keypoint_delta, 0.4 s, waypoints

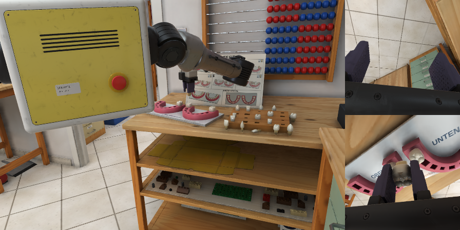R 66 293 1246, 0 100 0, 45 0 -89, 26. L -403 56 1046, 0 100 0, 93 0 36, 94. Base. Camera 1196, -2 32 95, 100 6 0

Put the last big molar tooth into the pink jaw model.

R369519581492501485509501519 L500500500 B500500500
